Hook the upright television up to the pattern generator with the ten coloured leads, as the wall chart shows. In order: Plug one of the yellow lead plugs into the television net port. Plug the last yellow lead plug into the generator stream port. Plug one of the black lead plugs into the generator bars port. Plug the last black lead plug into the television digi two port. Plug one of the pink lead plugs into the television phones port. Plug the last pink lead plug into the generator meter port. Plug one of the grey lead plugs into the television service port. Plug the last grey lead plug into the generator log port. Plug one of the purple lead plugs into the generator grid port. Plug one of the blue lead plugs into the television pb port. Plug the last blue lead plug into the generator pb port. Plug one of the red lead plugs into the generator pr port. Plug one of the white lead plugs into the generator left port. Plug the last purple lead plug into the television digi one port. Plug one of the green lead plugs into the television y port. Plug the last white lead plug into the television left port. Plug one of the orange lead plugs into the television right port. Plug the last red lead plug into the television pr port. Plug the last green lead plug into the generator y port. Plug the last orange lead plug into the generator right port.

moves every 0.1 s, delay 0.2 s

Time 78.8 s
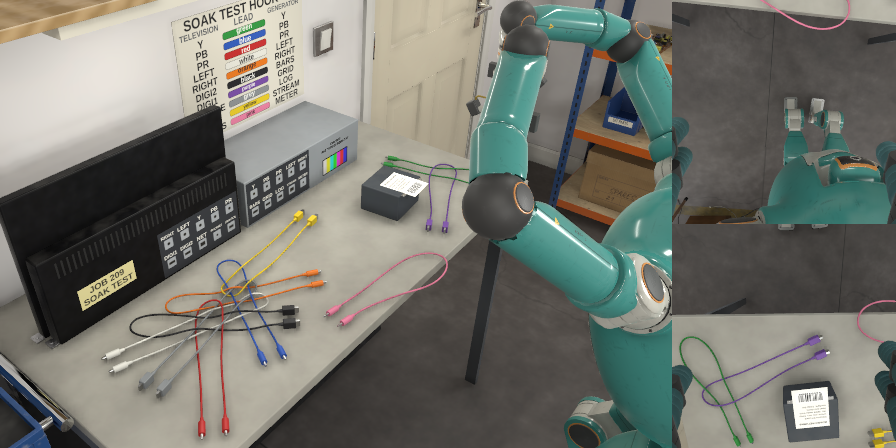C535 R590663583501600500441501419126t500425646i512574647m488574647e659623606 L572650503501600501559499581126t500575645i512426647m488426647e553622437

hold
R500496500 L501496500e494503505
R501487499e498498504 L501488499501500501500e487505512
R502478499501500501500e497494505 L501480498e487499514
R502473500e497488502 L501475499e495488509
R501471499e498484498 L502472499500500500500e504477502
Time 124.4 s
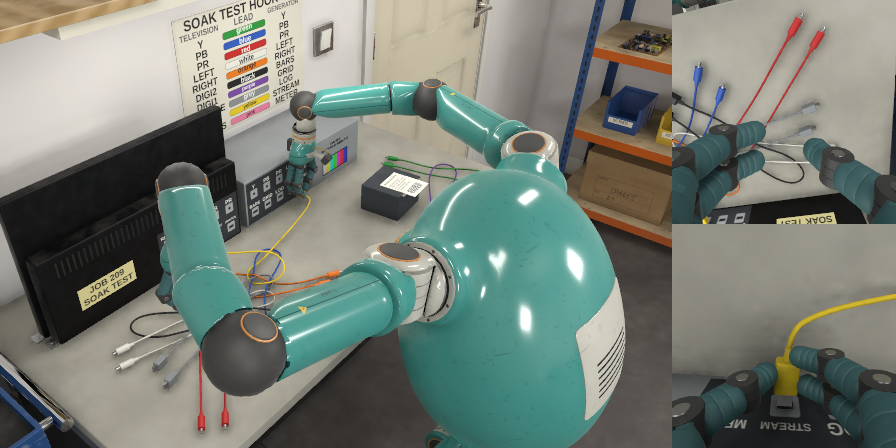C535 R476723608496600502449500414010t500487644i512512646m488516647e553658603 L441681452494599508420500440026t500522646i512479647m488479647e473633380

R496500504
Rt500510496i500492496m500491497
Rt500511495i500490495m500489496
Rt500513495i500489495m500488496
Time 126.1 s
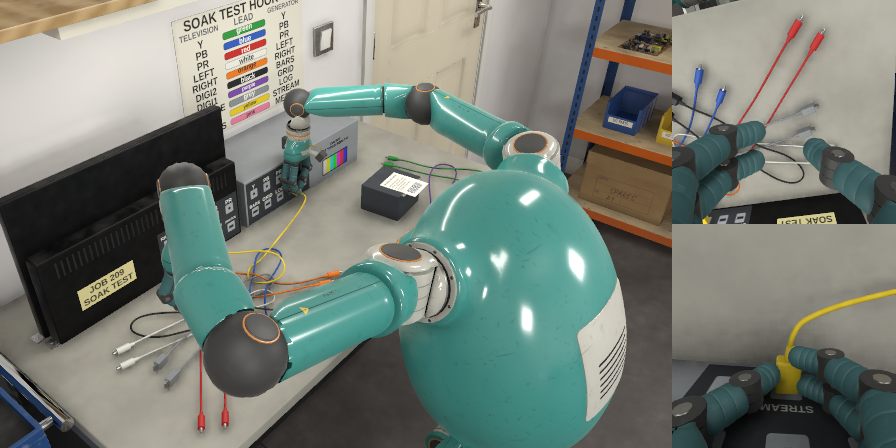C535 R473723610497600501450499414008t500489644i512511646m488516647e549659600 L441681452494599508420500440026t500522646i512479647m488479647e473633380

R497500503
R500500500m500477490
R500500500t500516491i500487494m500483493
Rt500501499i500500499m500495498
Rt500491502i500509501m500504500
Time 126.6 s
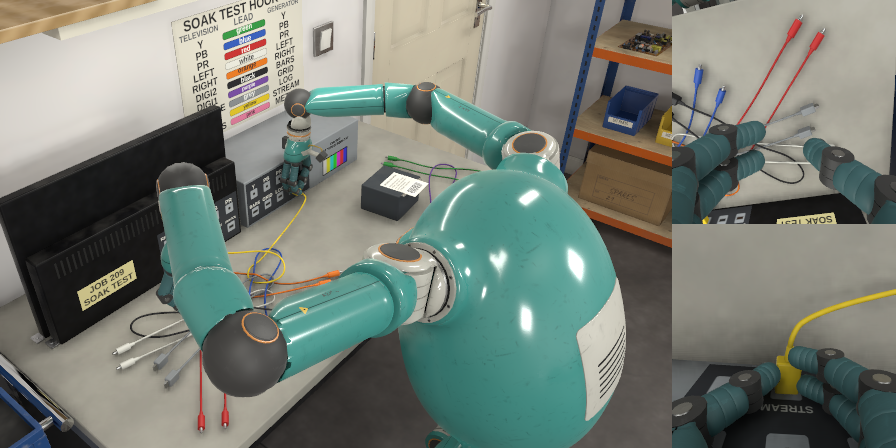C535 R473723610496600502449499414008t500489644i512511645m488516647e550658601 L441681452494599508420500440026t500522646i512479647m488479647e473633380

Rt500489502i500510501m500505500
Rt500489502i500511502m500505500
Rt500495501i500509502
Rt500499500i500504501m500501500
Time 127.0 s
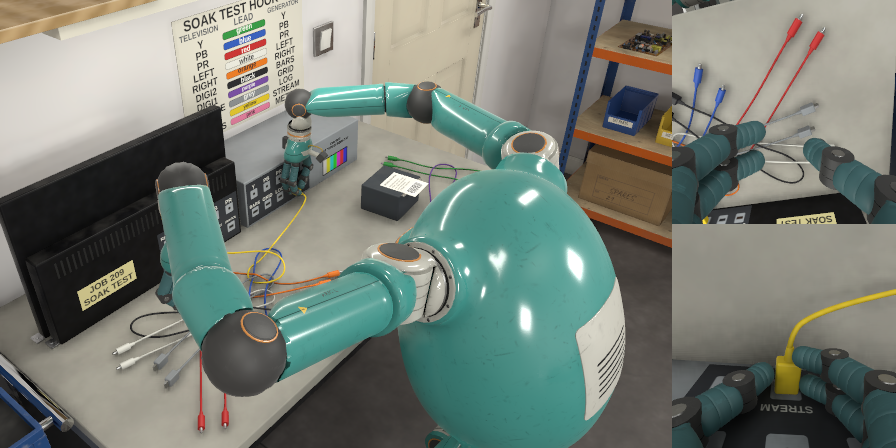C535 R473723610496600502449499414018t500482645i512516646m488519647e550658601 L441681452494599508420500440026t500522646i512479647m488479647e473633380

R502499499i500499500
R507492494
R513482489500502500500i500498499m500499500e515485508
R518474484501509500500e518479509
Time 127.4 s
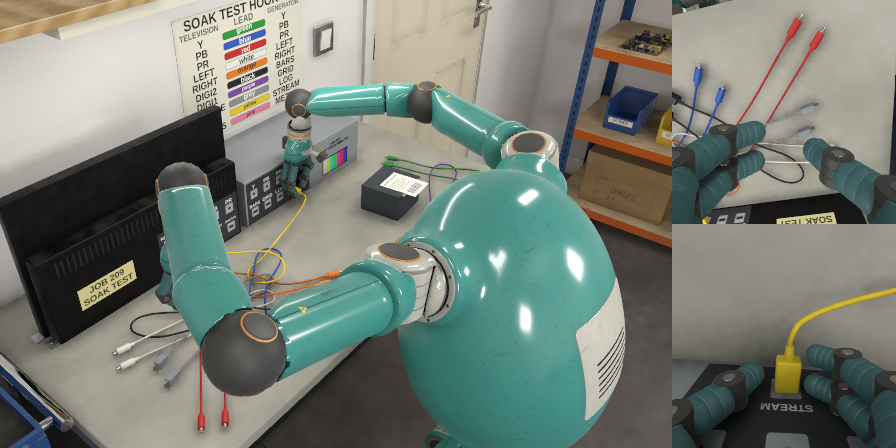C535 R474722610496600502449499414028t500477646i512523647m488522647e552658602 L441681452494599508420500440026t500522646i512479647m488479647e473633380

R521470478501518499500e518478508
R520470469502528497500e511479503
R516471461502535496500e500479497
R507477454502538496500e489482491
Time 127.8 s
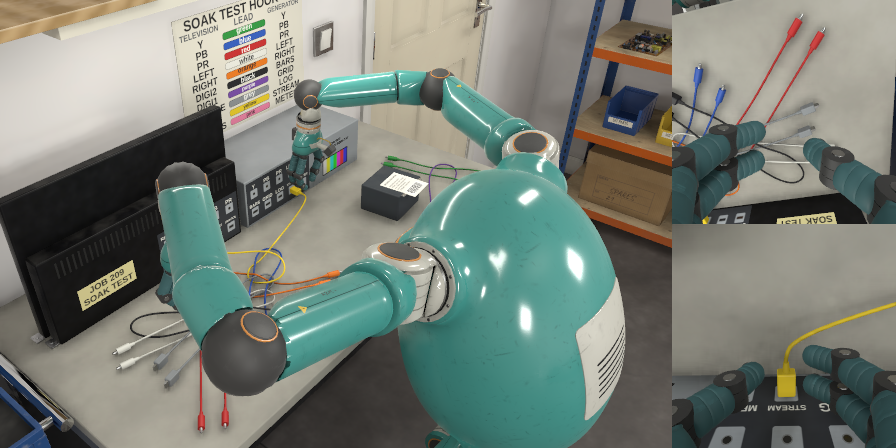C535 R482711602497600504434501425027t500477646i512521646m488521647e559648605 L441681452494599508420500440026t500522646i512479647m488479647e473633380

R500487449501539496500e480488487
R494494447500538496500e471492482
R490497447500538495500
R488499447499538495500
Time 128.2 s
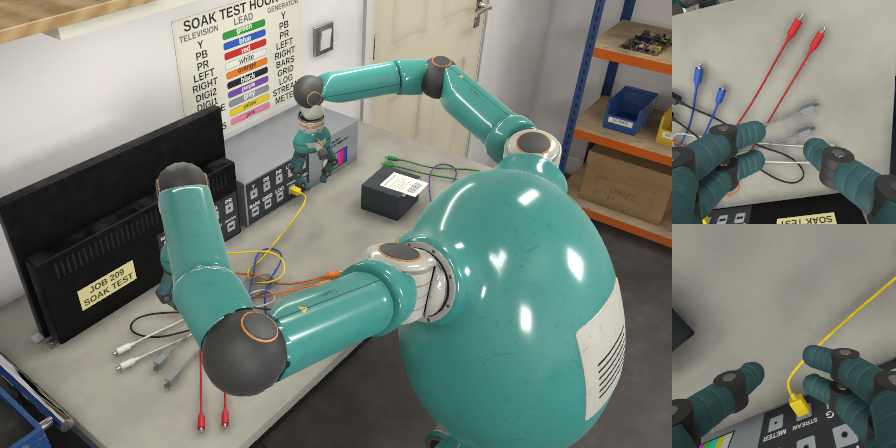C535 R485703582506600507405508471027t500477646i512521646m488521647e552642600 L441681452494599508420500440026t500522646i512479647m488479647e473633380

R488501447499538496500
R488501448498539496500
R489500448498538496500e477499477
R489500447497538496500e479498477
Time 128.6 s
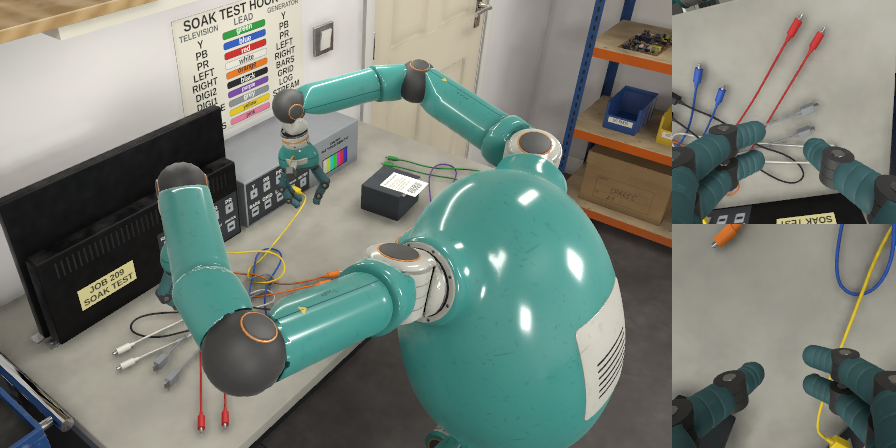C535 R481703559515599501404515525027t500477646i512521646m488521647e538643589 L441681452494599508420500440026t500522646i512479647m488479647e473633380

R488500448497538497500
R489500449496539497500
R489501448495539497500
R489505450495537498500
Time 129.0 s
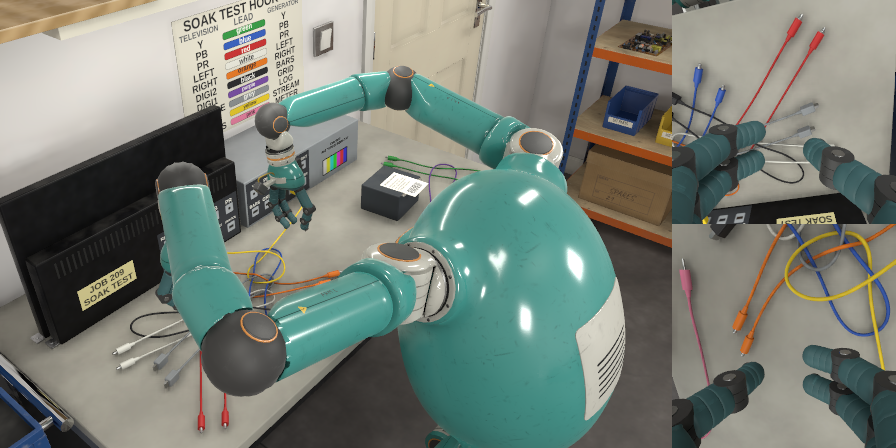C535 R476703536518598488434521572027t500477646i512521646m488521647e530642580 L441681452494599508420500440026t500522646i512479647m488479647e473633380

R491510453496535499500e492500488
R493518463496531499500e495502493
R495524475496526500500
R497527488498517500500
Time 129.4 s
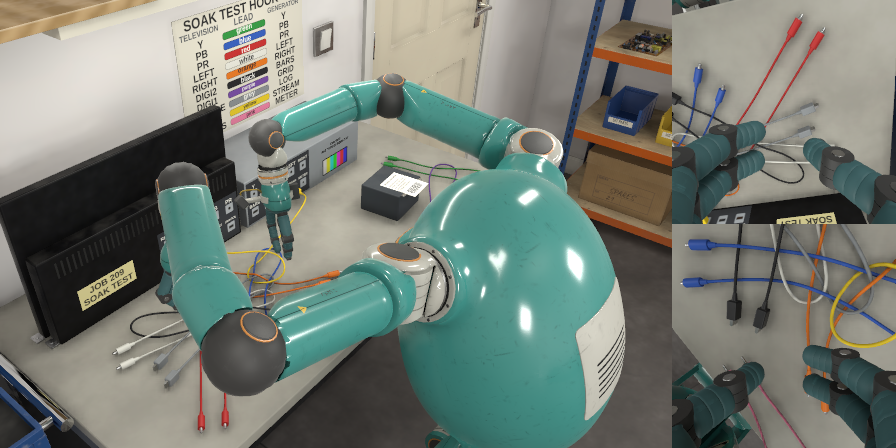C535 R472706515511596475479527594027t500477646i512521646m488521647e526643574 L441681452494599508420500440026t500522646i512479647m488479647e473633380

R499524496499508500500
R500515500499503500500
R501505500
hold
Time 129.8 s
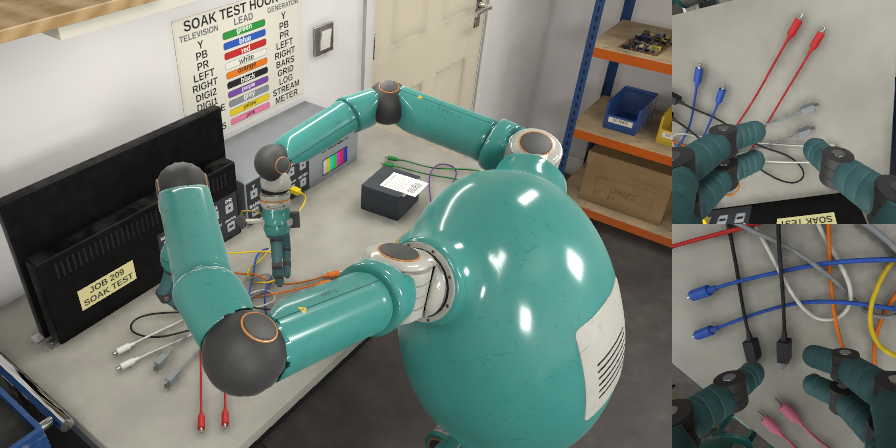C535 R471716510505595470500530595027t500477646i512521646m488521647e525648575 L441681452494599508420500440026t500522646i512479647m488479647e473633380

hold
R502509499496500500500t500505500i500496500m500495500
R505518498491500500500
R506523498489501500500t500505500i500496500
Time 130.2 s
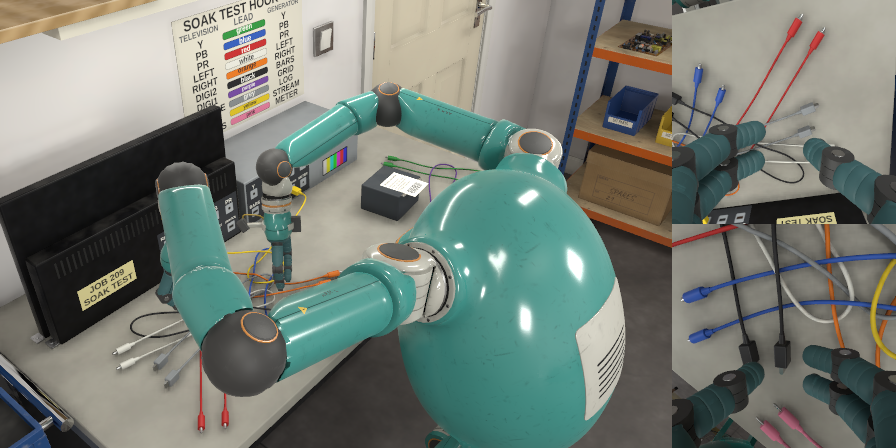C535 R471717510505595469500531595026t500477646i512521646m488521647e526649576 L441681452494599508420500440026t500522646i512479647m488479647e473633380

R505521499489501500500t500504499m500497499
R504518499493500500500t500501500i500498500m500499500
R502515499
R500511499
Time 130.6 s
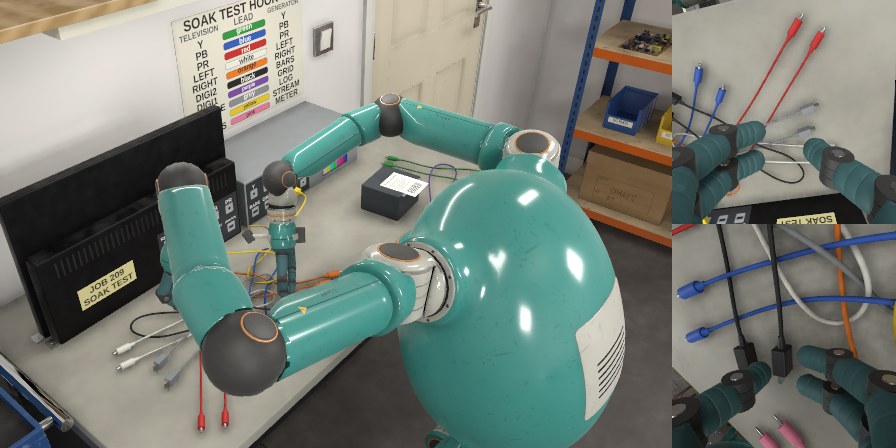C535 R474726509505589455501545589016t500483645i512517646m488516646e529660581 L441681452494599508420500440026t500522646i512479647m488479647e473633380

R500509499
R500504497
R500503494
R500503491500500499500
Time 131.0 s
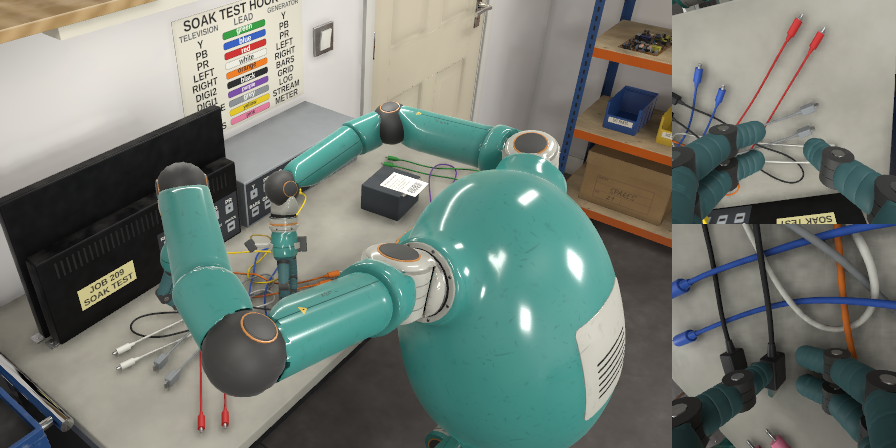C535 R474729509505589454501546589016t500483645i512516646m488516647e529662581 L441681452494599508420500440026t500522646i512479647m488479647e473633380

R500503491
R500504492
R500504493
R500505495
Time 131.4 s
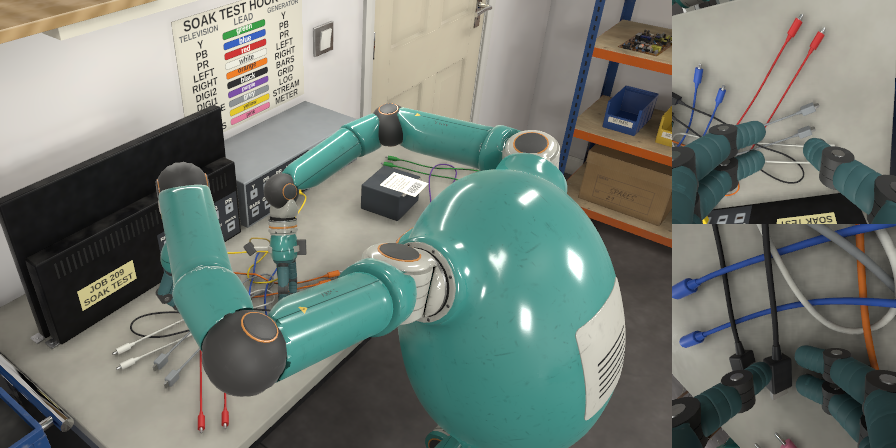C535 R474729505505588454501546589017t500482646i512516646m488516647e527662579 L441681452494599508420500440026t500522646i512479647m488479647e473633380

R500505496t500501500i500497501m500496500
Rm500501500
R501504498i500498501
Rt500507498i500501500m500499500
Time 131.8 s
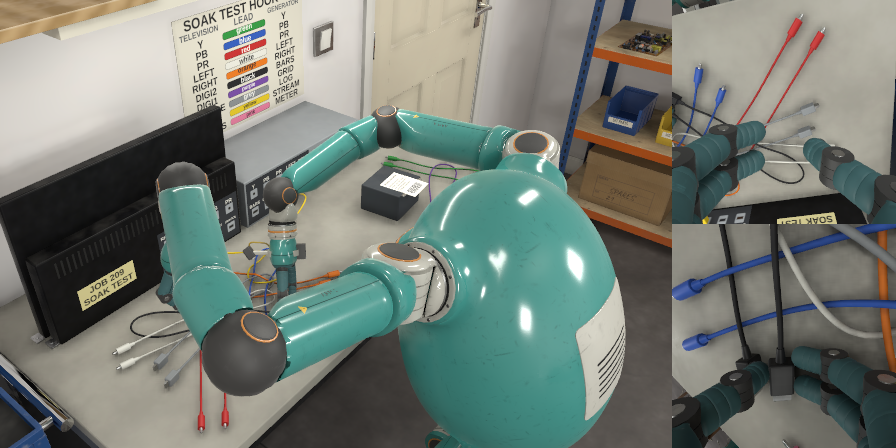C535 R473730503505589454501546589014t500481646i512512646m488513646e527663578 L441681452494599508420500440026t500522646i512479647m488479647e473633380

Rt500512496i500499499m500495499
Rt500516494i500496498m500492498
R500502499502500500500i500495498e498495497
R500500497509500500500i500494498m500491497e492483488
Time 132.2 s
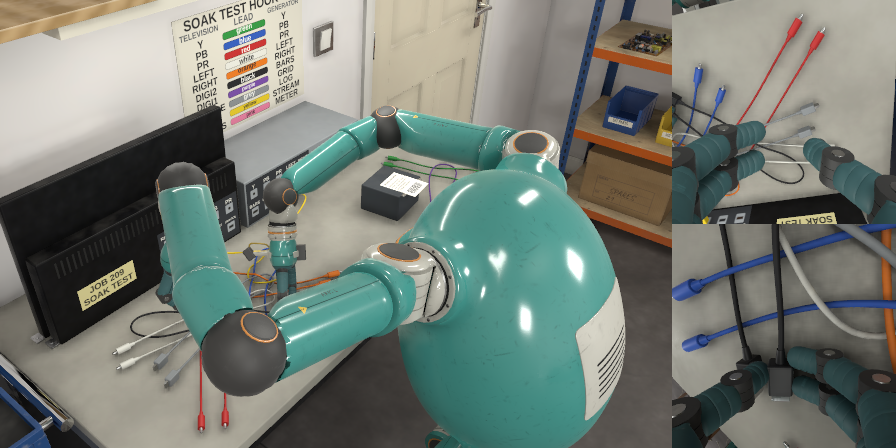C535 R474730503505589454501546589012t500483646i512511645m488512646e526663578 L441681452494599508420500440026t500522646i512479647m488479647e473633380

R500498496516500499500
R500499495520500499500
R500500495521500500500t500509497i500496499m500493498
R500501496522500500500
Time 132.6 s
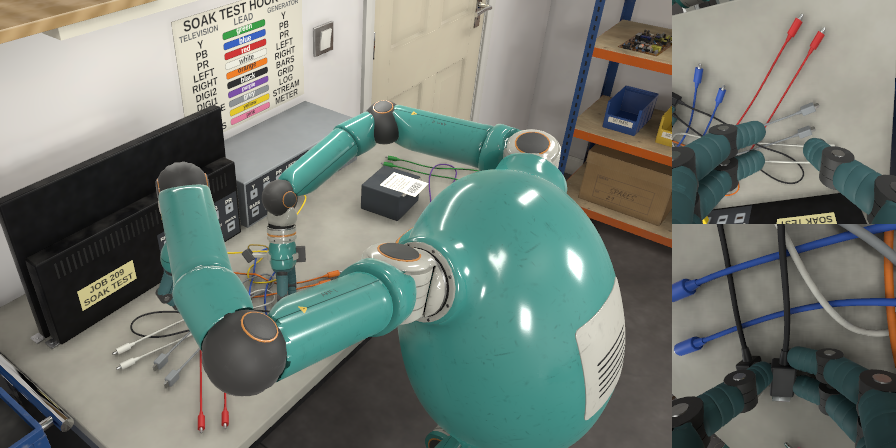C535 R474730502506595469501531595010t500484645i512511645m488513646e522654570 L441681452494599508420500440026t500522646i512479647m488479647e473633380

R500502497520500499500
R500502498512500500500
R500502499505500500500
Rt500511496i500494498m500492497
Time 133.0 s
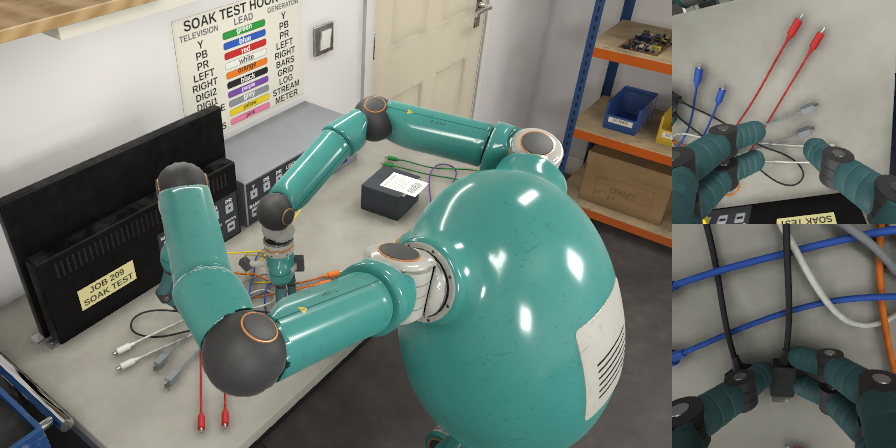C535 R474731501506600498501502600011t500484645i512511646m488513646e517648556 L441681452494599508420500440026t500522646i512479647m488479647e473633380

Rt500512495m500491497
R500499501t500515494i500491497m500488496
R501491501t500516493i500491496
R500480500499498500500i500490496m500487495
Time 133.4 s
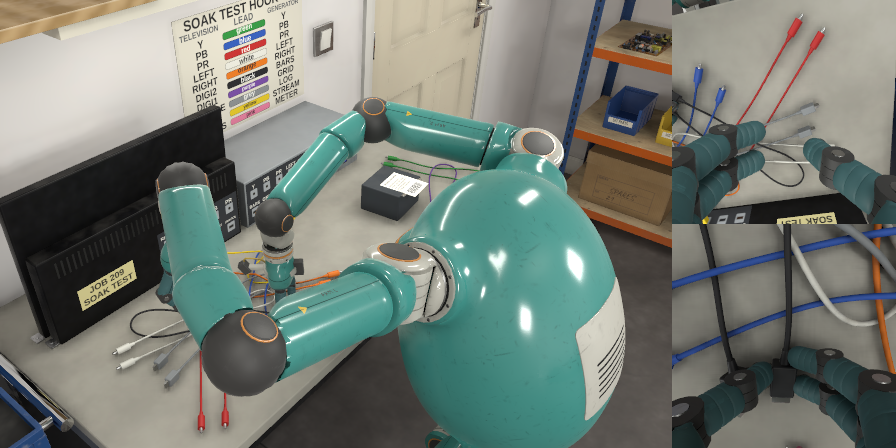C535 R474731502506600500501500600010t500485645i512511646m488513646e517647555 L441681452494599508420500440026t500522646i512479647m488479647e473633380

R500468500499491500500t500516493e504480502
R500461502500481501500
R500458508500471501500
R499458515500464500500
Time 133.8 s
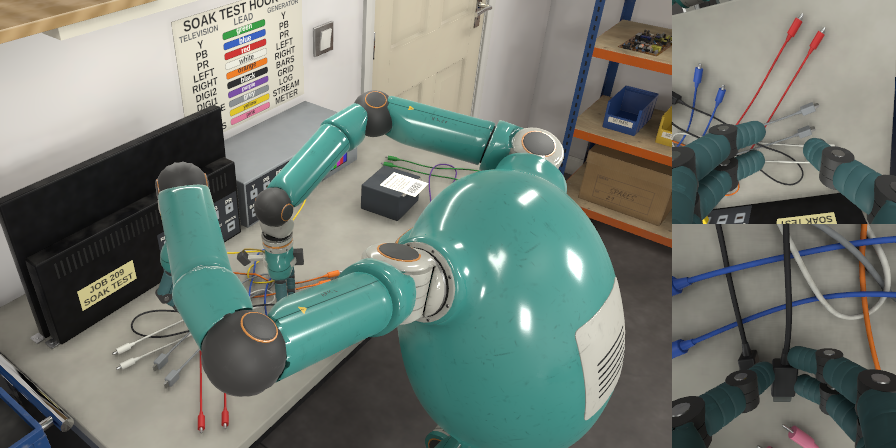C535 R474721502506600500492500600010t500486645i512511646m488514647e518640556 L441681452494599508420500440026t500522646i512479647m488479647e473633380

R498466527500460500500
R497476538500459501500
R496488544500459501500e514499529
R496495547500459500500e515501528
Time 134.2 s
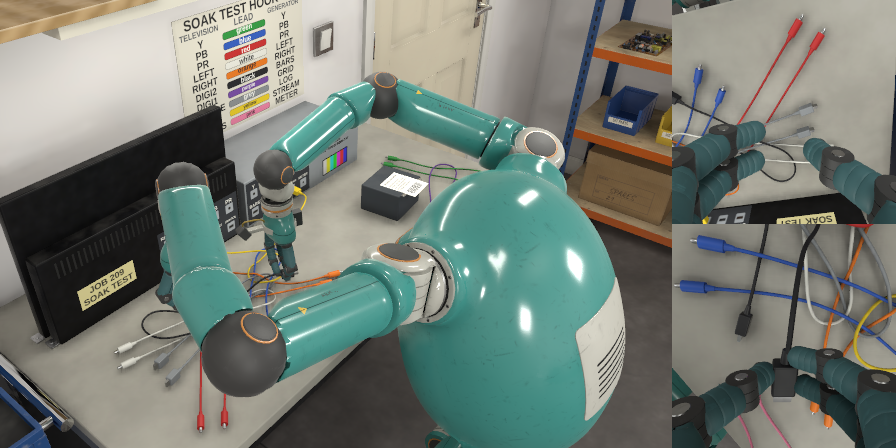C535 R473705510504600502442500581010t500486645i512511646m488514647e523636565 L441681452494599508420500440026t500522646i512479647m488479647e473633380

R496499548500459500500
R496500548500459500500
R496501548500459500500
R496500548500459500500
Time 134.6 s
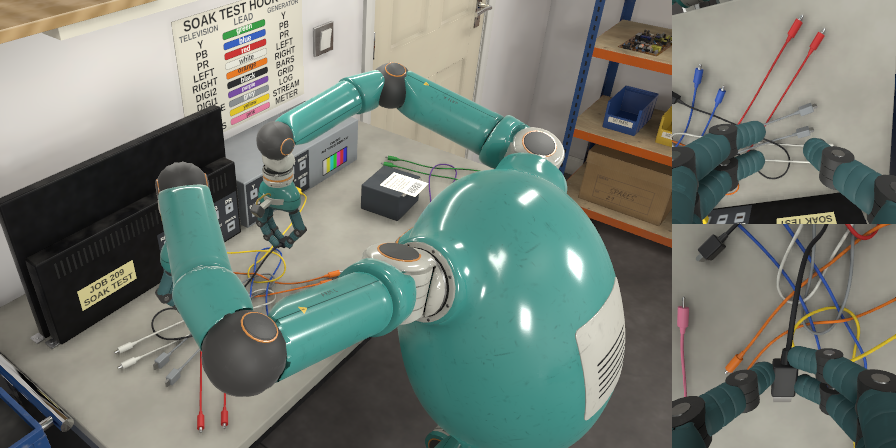C535 R471703530502600503406500534010t500486645i512511646m488514647e529638577 L441681452494599508420500440026t500522646i512479647m488479647e473633380

R496501548500459500500
R496501547500459500500e514506518
R494505547500459500500e512507515
R492509545500459500500e508511511
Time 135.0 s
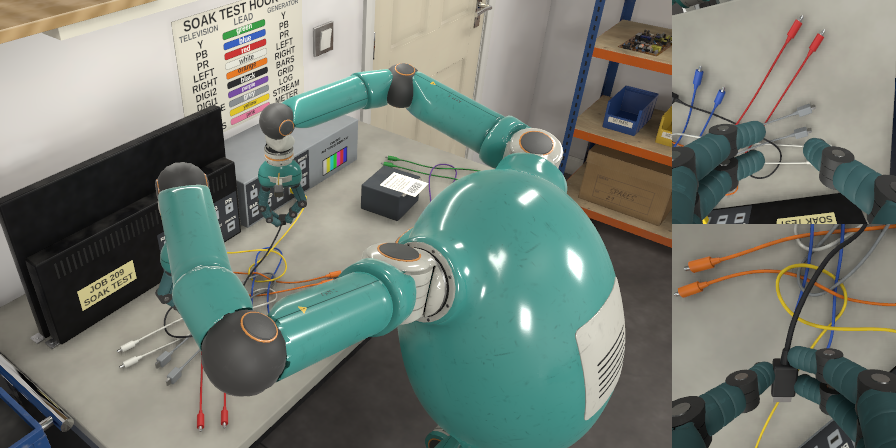C535 R469703551500600502403500475010t500486645i512511646m488514647e536642587 L441681452494599508420500440026t500522646i512479647m488479647e473633380

R489518542500459499500e501517505
R487524536500461499500e497519500
R486531528501472500500e493521497
R485532521501485500500e491520493
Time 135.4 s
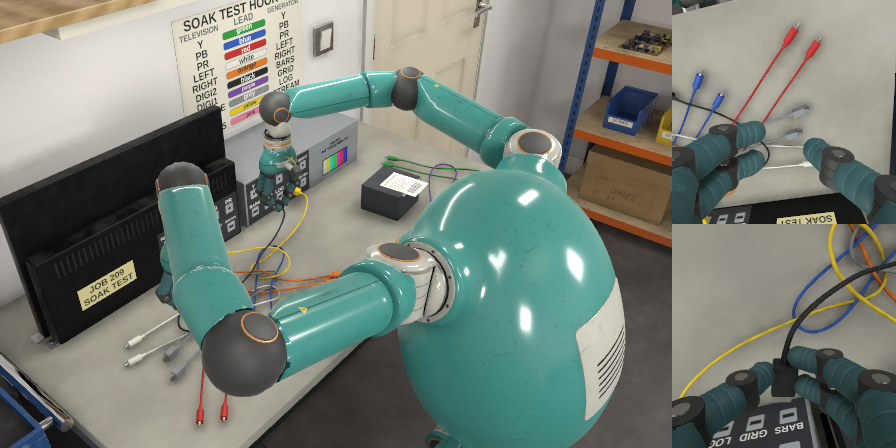C535 R465708569500600501434500425010t500486645i512511646m488514647e537648589 L441681452494599508420500440026t500522646i512479647m488479647e473633380

R487529514501494500500
R489523509
R494513505
R499505502
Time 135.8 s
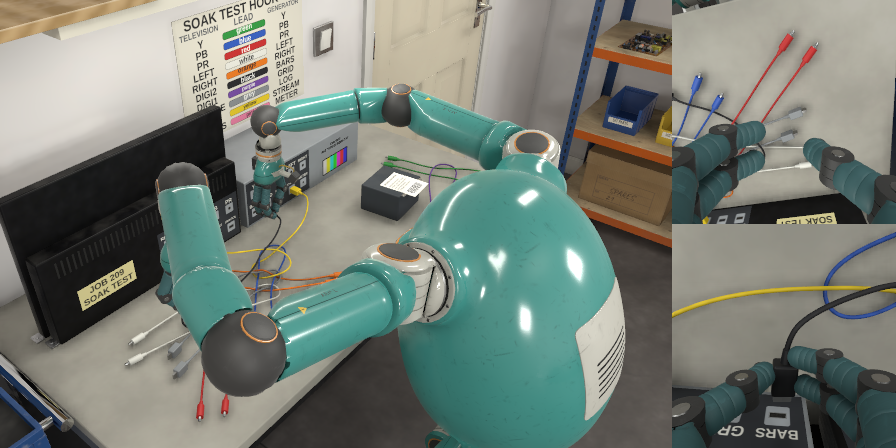C535 R459721578500600501451501413010t500486645i512511646m488514647e533656586 L441681452494599508420500440026t500522646i512479647m488479647e473633380

hold
R500500500
hold
R499500501499500501500
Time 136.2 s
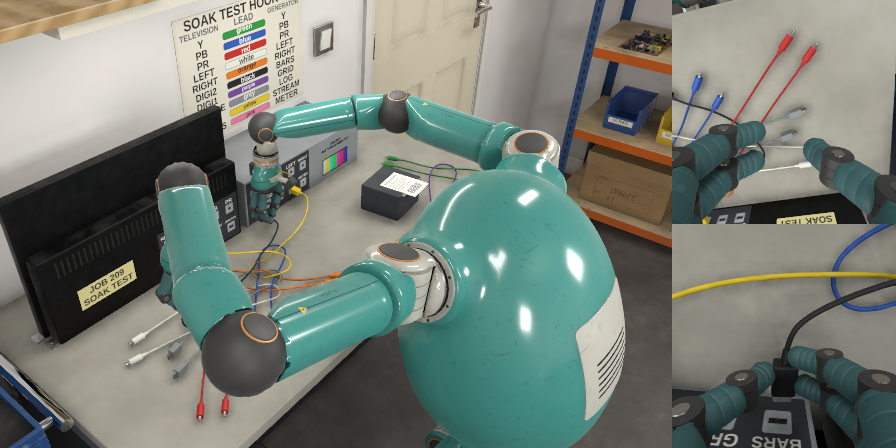C535 R458723578500600501450501413010t500486645i512511646m488514647e532657586 L441681452494599508420500440026t500522646i512479647m488479647e473633380

R496499505495500504500
R493499510492500507500
R493500510494500506500
R495500506
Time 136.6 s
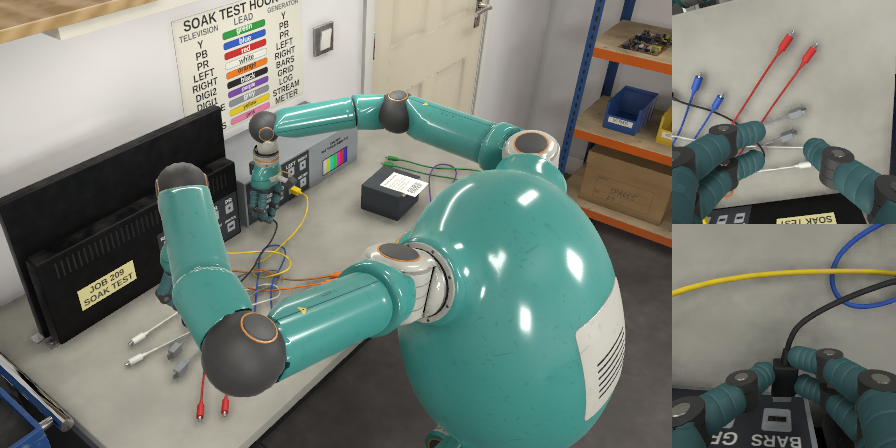C535 R456723580496600497450495413010t500486645i512511646m488514647e534658587 L441681452494599508420500440026t500522646i512479647m488479647e473633380

R496500503
R497500502
R497500502
R497500502
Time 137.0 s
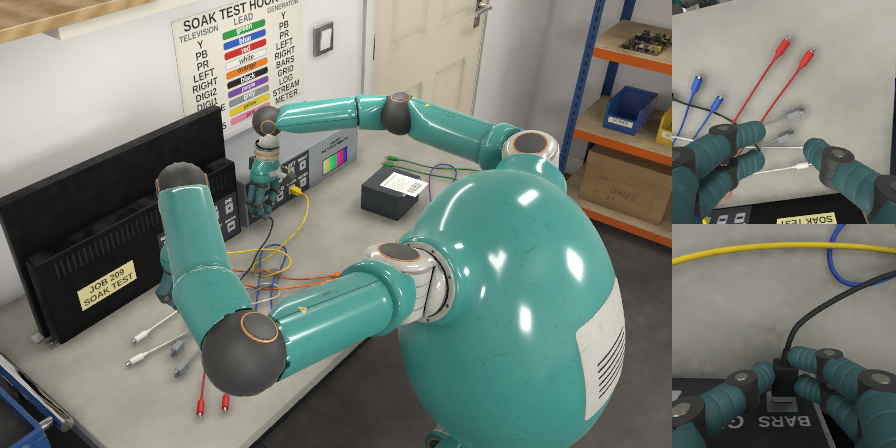C535 R454723582492599493451490414010t500486645i512511646m488514647e534659587 L441681452494599508420500440026t500522646i512479647m488479647e473633380

hold
R498500502
hold
hold
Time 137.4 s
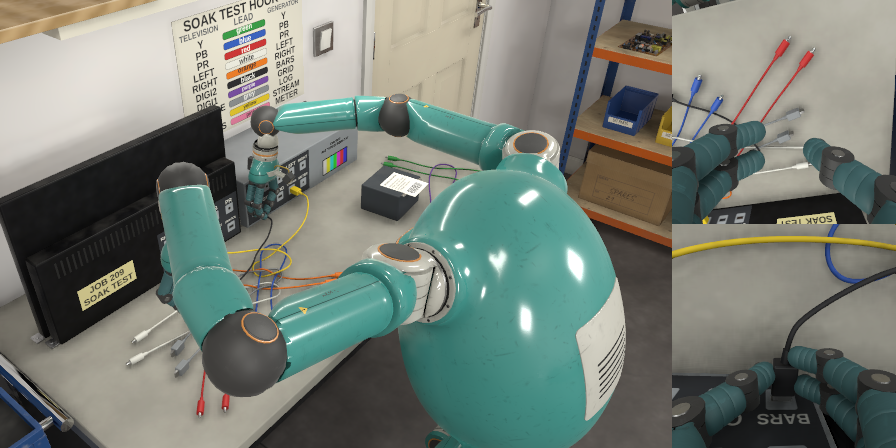C535 R454723582492599493451490414010t500486645i512511646m488514647e533660586 L441681452494599508420500440026t500522646i512479647m488479647e473633380

hold
R497500503t500519491i500487494m500484493
R496500504t500526486i500481491m500477490
R494500505t500527484i500480490m500476489
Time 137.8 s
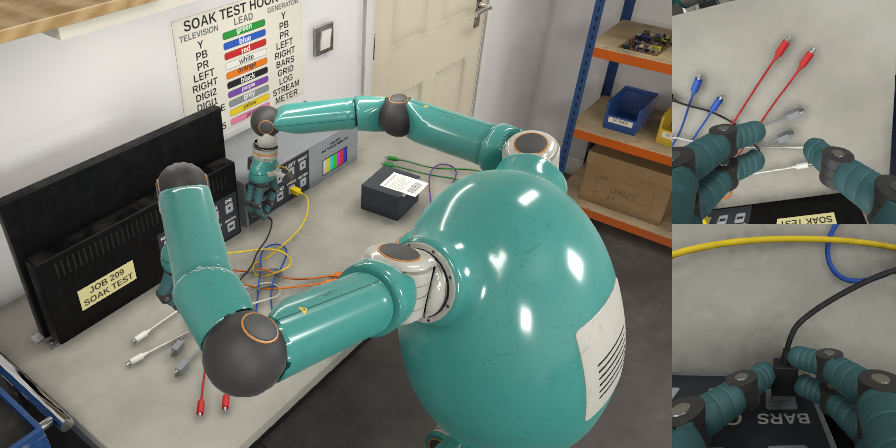C535 R454723582492599493451490414010t500486645i512511646m488514647e533660586 L441681452494599508420500440026t500522646i512479647m488479647e473633380

R493500506
R492500507t500527485
R491499508
R490499508
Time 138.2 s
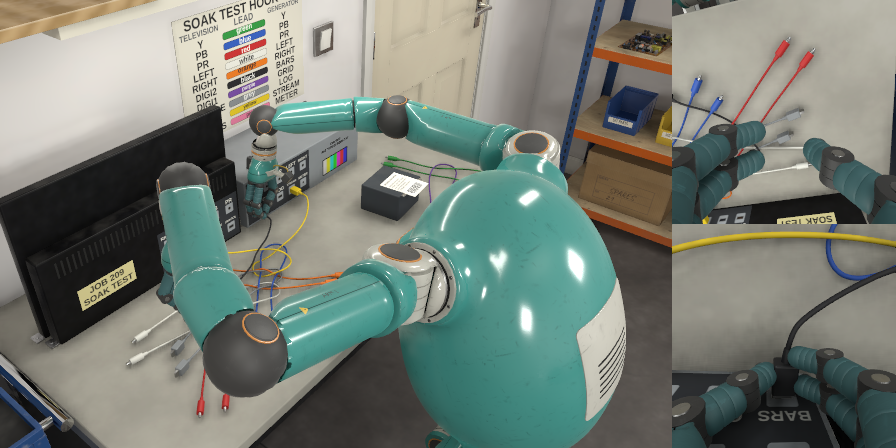C535 R453723583493599492451490414009t500487644i512511646m488514647e531660584 L441681452494599508420500440026t500522646i512479647m488479647e473633380

R492500507
R492499507501500502500
hold
hold
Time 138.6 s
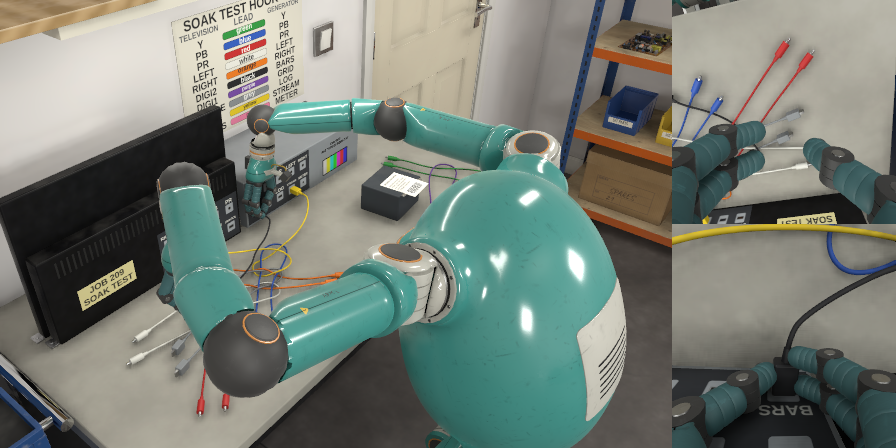C535 R452723583493599492451490413009t500487644i512511646m488514647e530661583 L441681452494599508420500440026t500522646i512479647m488479647e473633380

hold
hold
hold
hold
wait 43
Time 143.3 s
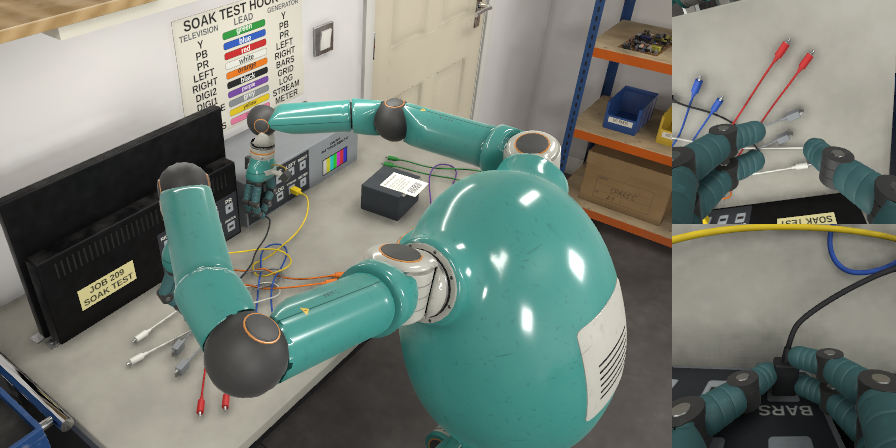C535 R452723584493599492451490413009t500487644i512511646m488514647e530661583 L441681452494599508420500440026t500522646i512479647m488479647e473633380

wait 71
R495499503
R499499500
R499499500t500519491i500487494m500483493
Rt500504498i500500499m500496498
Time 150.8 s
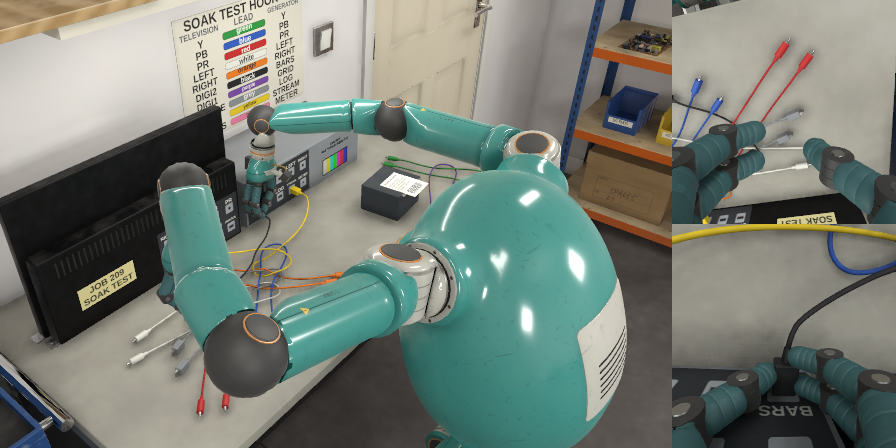C535 R452723583493599492451490413009t500487644i512511646m488514647e531660584 L441681452494599508420500440026t500522646i512479647m488479647e473633380

Rt500493501i500509501m500506500
Rt500491501i500510501m500507500
Rt500491501i500511501m500507500
Rt500495501i500508501m500504500
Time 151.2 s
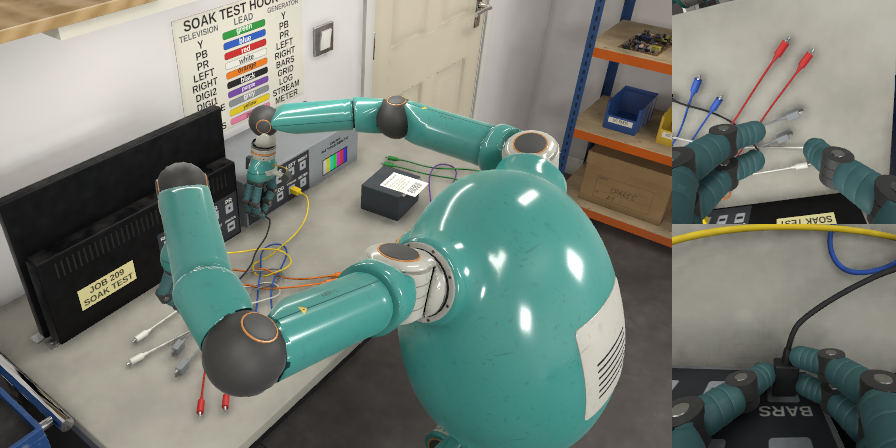C535 R452723583492599493451490413015t500484645i512514646m488517647e532660585 L441681452494599508420500440026t500522646i512479647m488479647e473633380

R500500499t500499500i500502500m500501500
R502499498i500499500
R508494493
R515489488e515488516
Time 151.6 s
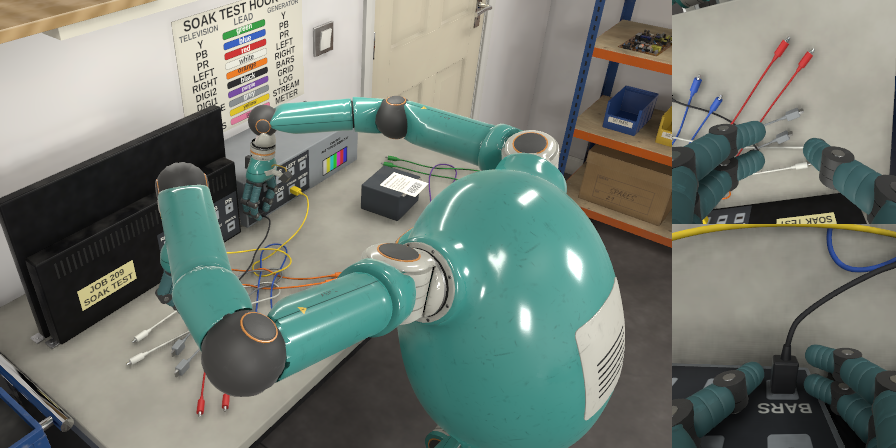C535 R452723583492599493451490413028t500477646i512523647m488522647e532660585 L441681452494599508420500440026t500522646i512479647m488479647e473633380

R522483482
R527480478
R531478475
R533476473
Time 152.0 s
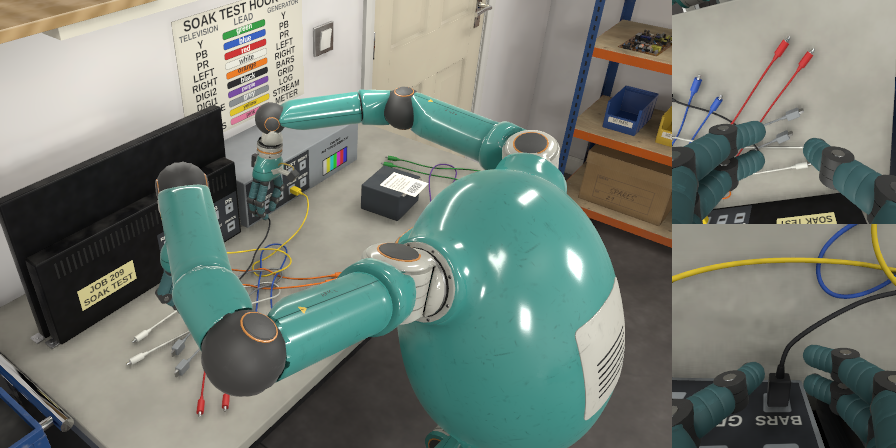C535 R459718577492599493451490413027t500478646i512522647m488521647e540654593 L441681452494599508420500440026t500522646i512479647m488479647e473633380

R532476473e521481513
R529478476
R526481479
R523484481
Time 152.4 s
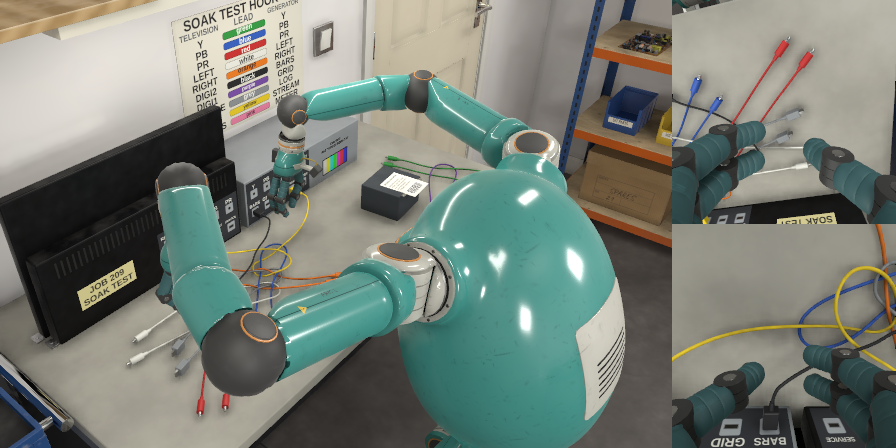C535 R473708567491599493451490413027t500478646i512521647m488521647e549647599 L441681452494599508420500440026t500522646i512479647m488479647e473633380

R519486484
R515488487
R508493493
R503498497
